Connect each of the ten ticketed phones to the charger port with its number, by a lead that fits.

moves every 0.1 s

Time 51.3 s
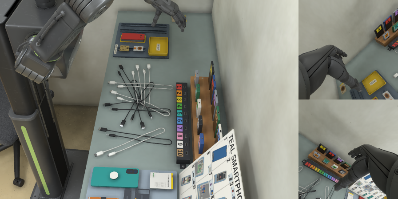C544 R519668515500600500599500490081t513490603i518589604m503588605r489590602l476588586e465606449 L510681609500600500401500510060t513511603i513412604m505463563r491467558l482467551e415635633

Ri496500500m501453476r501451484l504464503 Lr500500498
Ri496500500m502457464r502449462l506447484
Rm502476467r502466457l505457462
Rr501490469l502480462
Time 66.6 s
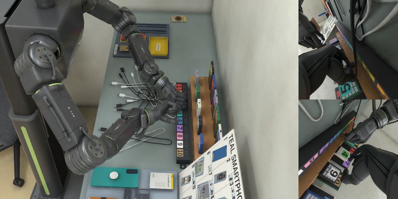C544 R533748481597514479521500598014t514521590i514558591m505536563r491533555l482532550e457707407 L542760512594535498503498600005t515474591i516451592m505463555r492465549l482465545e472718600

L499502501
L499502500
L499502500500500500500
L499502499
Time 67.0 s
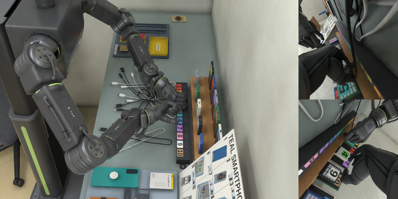C544 R533748481597514479521500598014t514521590i514558591m505536563r491533555l482532550e457707407 L542760512594534498502499600005t515474591i516451592m505463555r492465549l482465545e471719599

L498502500
hold
hold
Lt501494498i500505497
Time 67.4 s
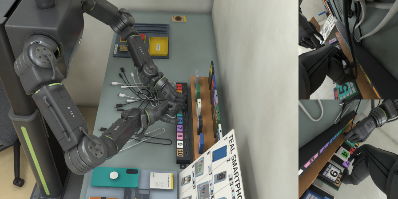C544 R533748481597514479521500598014t514521590i514558591m505536563r491533555l482532550e457707407 L542761512594535498502499600004t514474591i516451592m505463555r492465549l482465545e471719599

Li500506497m500500499r500499499l501500499
Li501505497
Lt501495498i501504498
hold
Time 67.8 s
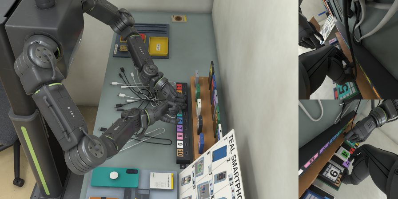C544 R533748481597514479521500598014t514521590i514558591m505536563r491533555l482532550e457707407 L542761512594535498502499600004t514474591i515451592m505463554r492464549l482465544e471719599

L499500500500501500500m500500501
L499500500500503500500r499501501l500500501
L498500500500501500500
L499500500500496500500i501505497
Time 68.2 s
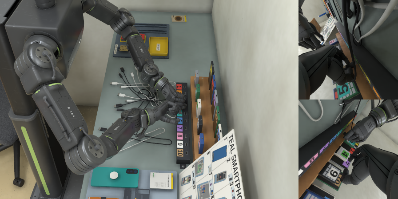C544 R533748481597514479521500598014t514521590i514558591m505536563r491533555l482532550e457707407 L542761512594535497504499600004t514474591i515451592m505463555r491465549l482465545e471719600

Lt501494498i501506497r500500499
L499500500500498500500m500500499l500500499
L499500500500502500500t501492497i501507496m500500498r500499498l500500498
Li501508496
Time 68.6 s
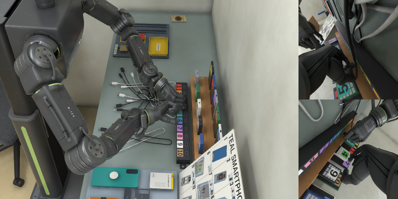C544 R533748481597514479521500598014t514521590i514558591m505536563r491533555l482532550e457707407 L542761512594535499502499600005t514474591i515451592m505462554r491465548l482465544e471720599

Lt501491496
Lt501492496
Lt502491496
Lt502492497
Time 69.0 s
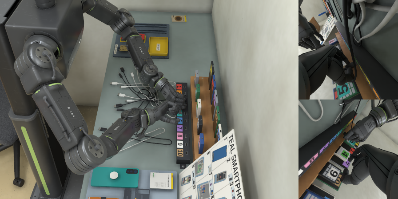C544 R533748481597514479521500598014t514521590i514558591m505536563r491533555l482532550e457707407 L542761512594535498502499600004t514474591i515451592m505463553r491464547l482465543e471719599

Lt501494498i501505497
Li501506497
Lt501493497i501507496
Lt502491496i502508495
L499500500500499499500t502486494i503512493
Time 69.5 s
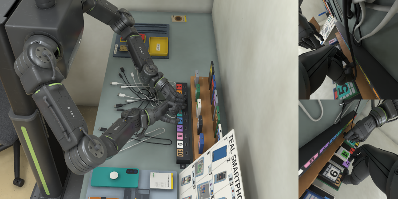C544 R533748481597514479521500598014t514521590i514558591m505536563r491533555l482532550e457707407 L542761512594535498502499600004t514474591i515451592m505463553r491464547l482465543e471719599

L499500501t502484492i503514491
L499501501500500500500t503481490i504517489
L499502502500501500500t504478487i505519486
L499503502500498500500t504476485i505522483
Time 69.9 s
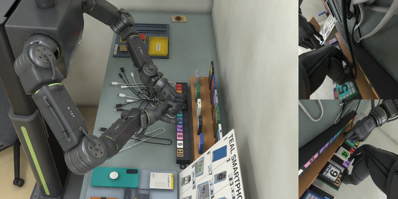C544 R533748481597514479521500598014t514521590i514558591m505536563r491533555l482532550e457707407 L542761512594534498502499600004t514473591i515451593m505463553r491464547l482465543e470720599

L499504502500494500500t504474482i506524480
L499505502500495500500t505472479i507526477
L499506502500499500500t505471477i507527475
L499506503
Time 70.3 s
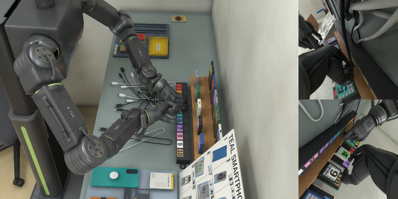C544 R533748481597514479521500598014t514521590i514558591m505536563r491533555l482532550e457707407 L542762512594534502498499600003t513472591i515450593m505463553r491464547l482465543e470721598

L499506503
L500506503
L499506503
L499506504
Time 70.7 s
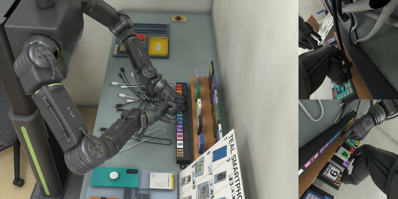C544 R533748481597514479521500598014t514521590i514558591m505536563r491533555l482532550e457707407 L542763513594534501499499600001t509469589i515449593m505463553r491464547l482465543e469721598

L499507504
hold
Lt510475480i508530474
hold
hold
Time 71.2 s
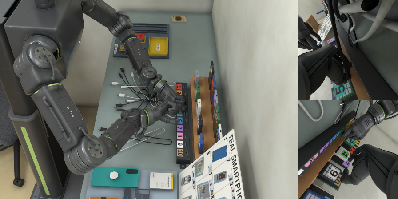C544 R533748481597514479521500598014t514521590i514558591m505536563r491533555l482532550e457707407 L542764513594534501499499600001t509469589i515448593m505463553r491464547l482465543e469722598

L499505504
L499505505
L500505506
L500505506
L500505507
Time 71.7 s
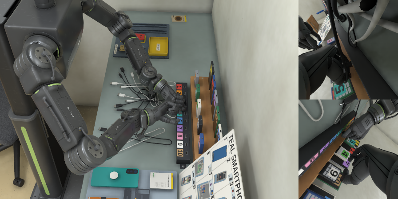C544 R533748481597514479521500598014t514521590i514558591m505536563r491533555l482532550e457707407 L542764513594534501499499600000t509468589i515447593m505463553r491464547l482465543e468722598

L500505507
L500505507
L500504507
hold
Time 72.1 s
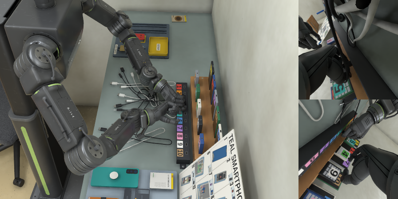C544 R533748481597514479521500598014t514521590i514558591m505536563r491533555l482532550e457707407 L542764514594534501500499600000t510467589i514446593m505463553r491464547l482465543e468722599

hold
hold
L499503504
L499501502
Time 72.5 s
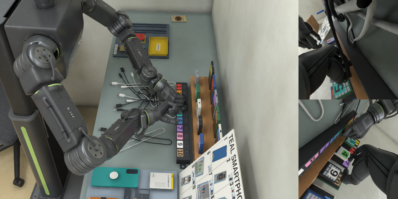C544 R533748481597514479521500598014t514521590i514558591m505536563r491533555l482532550e457707407 L542764514594534501500500600000t510466589i514445593m505463553r491464547l482465543e468722599

L499499501
L499497500
hold
L499498500t508477482i508532476
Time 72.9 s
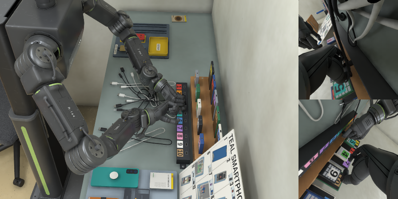C544 R534748481597514479521500598014t514521590i514558591m505536563r491533555l482532550e457707407 L542764514594534501499499600000t512467589i514446592m505463553r491464547l482465543e468721599

Lt506483488i506526483m500500502r500500501l500500501
Lt503498497i502511494m500500505r500501504l500501503
Lt502509501i500498499m500499506r500501505l500501504
Lt502511502i500495499m500500505
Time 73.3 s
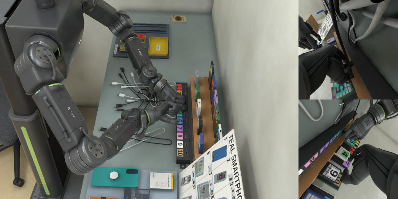C544 R533748481597514479521500598014t514521590i514558591m505536563r491533555l482532550e457707407 L542763513594534501499499600003t513470590i515447592m505463557r491465551l481466546e469721599

Lt501511502i499494500m500500504
Lt500506500i499495500m500501503r500500502l501500501
Lt500502499i499499500l501500501
L498499500i500501500r500500502l500500501
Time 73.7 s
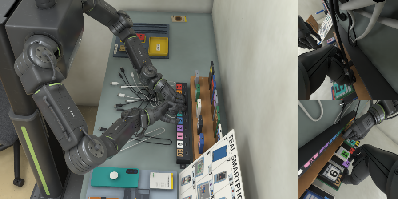C544 R533748481597514479521500598014t514521590i514558591m505536563r491533555l482532550e457707407 L542764514594534501499499600014t514479591i514441592m505463562r491465554l482466548e469721599

L493497500m500500501l500500501
L487493500l500500501
L479489501r500501501
L474486500e498494512
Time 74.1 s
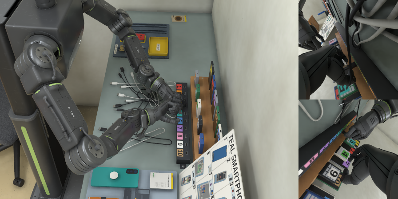C544 R533748481597514479521500598014t514521590i514558591m505536563r491533555l482532550e457707407 L538761514594534501499499600014t514479590i514443592m505463562r491466555l482466549e468721600

L479488501t500499500l501500501e499495510
hold
hold
L499499500l500501501
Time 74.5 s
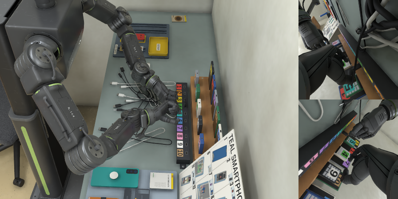C544 R533748481597514479521500598014t514521590i514558591m505536563r491533555l482532550e457707407 L534759514594534501499499600013t514479590i514443592m505463562r492466555l482467550e467719603

hold
hold
hold
hold
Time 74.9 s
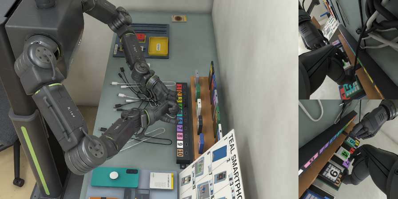C544 R533748481597514479521500598014t514521590i514558591m505536563r491533555l482532550e457707407 L534759514594534501499499600013t514478590i514443592m505463562r492466555l482467550e467720603

hold
hold
hold
R495498503502502504500 L494498501
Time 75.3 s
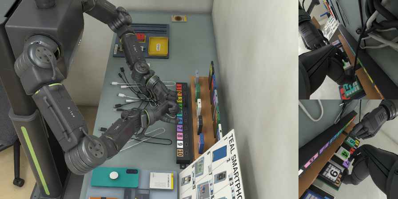C544 R533748481597514479521500598014t514521590i514558591m505536563r491533555l482532550e457707407 L534759514594534501499499600013t514478590i514443592m505463562r492466555l482467550e467720603

R491496507505504508500 L490496501
R487493511509507512500 L484493502
R485493513511509515500 L479491503
R483494514512510516500t500501500 L476489505
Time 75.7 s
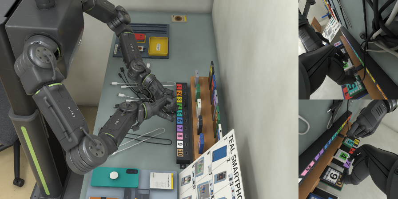C544 R530746484592529474529494595014t514521590i514558591m505536563r491533555l482532550e457707408 L529757514594534501499499600013t514478590i514443592m505463562r492466555l482467550e466719605

R483495515513511517500t500500501 L474488507500500499500
R484496514513511518500t500503499i500497499m500500499 L478487511500498497500
R486498514513511518500t501500500i499500500m500501500e510502510 L483486517500497494500
R487499514513510518500t500503499i500497499m500500499 L491484524500495491500
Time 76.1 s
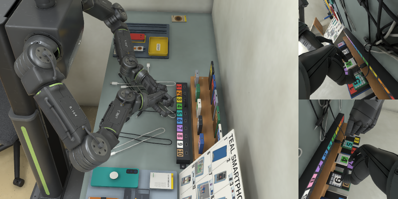C544 R524746489580551469543488590012t514522590i514557591m505537562r491533555l482532550e459709410 L522753518595531503497499600013t514478590i514443592m505463562r492466555l482467550e462718609

R488500514513511518500t500499500i500500501m500500501 L498484530500494489500
R489501514513511518500t500500501 L507484535500493488500
R490502514513511518500t500499501 L514486536500493488500e490489516
R491504513513511517500 L522491532500494490500e497489512
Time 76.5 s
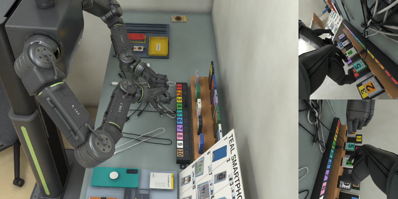C544 R521747493566568469554485583012t514522591i514557592m505536563r491533555l482532550e462710414 L524748528597520509491500600013t514478590i514443592m505463562r492466555l482467550e457716615

R493505512513511517500 L527496526500496493500
R494507512513511518500 L529499518
R495509512513510518500 L526501512
R496510512513510518500 L517501507
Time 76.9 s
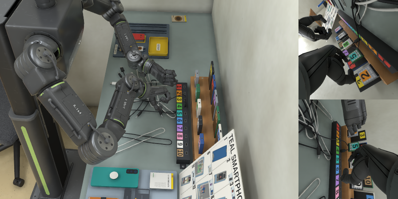C544 R518750497547584473567486573012t514522591i514557592m505536563r491533555l482532550e464713419 L533747536598514512488500599013t514478590i514443592m505463562r492466555l482467550e458713617

R496511512513510517500
R497513512513511517500
R498515512513511518500
R501516511513511518500e503505511
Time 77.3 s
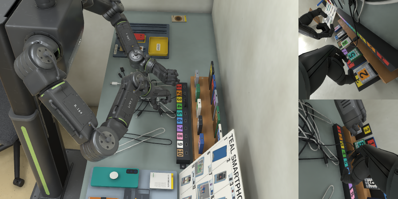C544 R517756502523596483579492561012t514522591i514557592m505536563r491533555l482532550e464715423 L535747537598514512487500599013t514478590i514443592m505463562r492466555l482467550e458713617

R502517510513510517500e503505510
R502516509512509515500e502505509
R501514507510508512500e500505508
R500509505506505508500
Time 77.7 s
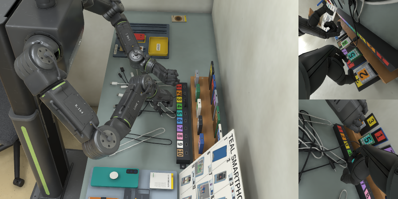C544 R517761505505600494585499552012t514522591i514557592m505536563r491533555l482532550e465717426 L535747537598514512487500599013t514478590i514443592m505463562r492466555l482467550e458713617

R500504503503503504500
R500501500
hold
hold
hold
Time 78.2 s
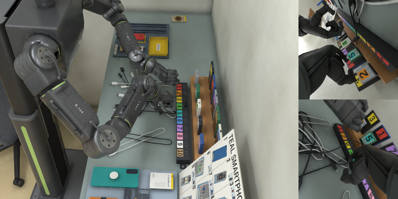C544 R517762506503600495586500551012t514522591i514557592m505536563r491533555l482532550e465717427 L535747537598514512487500599013t514478590i514443592m505463562r492466555l482467550e458713617

hold
hold
R498500499
hold
hold
R499499499
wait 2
R499502500500502500500t500501500i500499500
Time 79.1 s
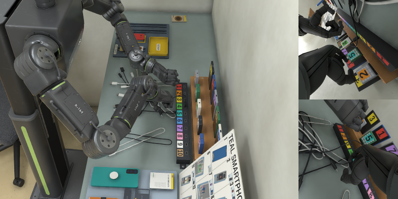C544 R517762505503600495586500551012t514522591i514557592m505536563r491533555l482532550e465718426 L535747537598514512487500599013t514478590i514443592m505463562r492466555l482467550e458713617

R498505501500505500500
R497510502500509500500t500503499i500497499m500500499l501501500
R496513502499512499500t500502500i500498500
R496516503499513499500t500502499i500498499
